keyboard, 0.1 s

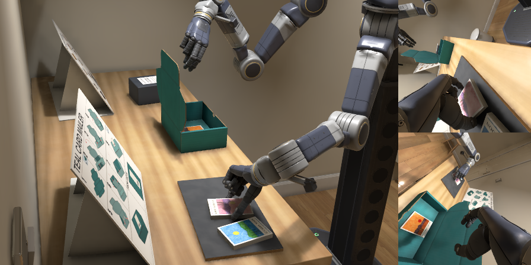R -23 458 1483, -48 87 -6, 14 1 -99, 47, tips 15 16 125, 24 77 126, 6 78 125, -10 40 66, -21 39 60. L 101 679 1025, -50 86 -5, 11 0 -99, 47, tips 15 -4 125, 15 -86 125, 6 -44 66, -10 -41 58, -21 -40 53. Base. Camera 1544, 1 43 90, 100 -3 0

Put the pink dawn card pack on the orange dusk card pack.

L> r1 x15 middle 0 0 -1 little 0 -1 -1
